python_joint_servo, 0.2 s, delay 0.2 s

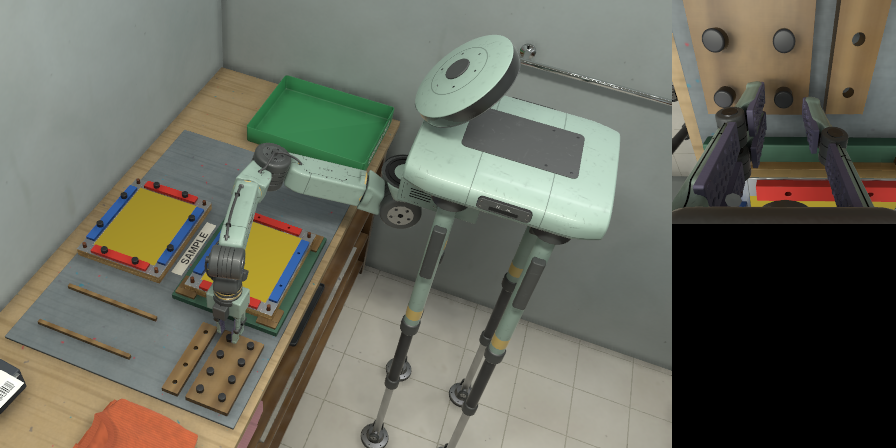R joints -15 104 -85 89 104 -95 15, 496 476 74, 0 0 -100, 100 0 0, 30. Torso joints 572. Base. Camera 57 1330 1457, 17 -67 -72, -94 -34 10
arm.servo_j([-0.255, 1.814, -1.484, 1.553, 1.816, -1.659, 0.261])
arm.gripper.move(0.030)
torso.move(0.572)
base.move(0.000, 0.000, 0.000)

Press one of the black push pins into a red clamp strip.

arm.servo_j([-0.249, 1.796, -1.519, 1.577, 1.800, -1.619, 0.269])
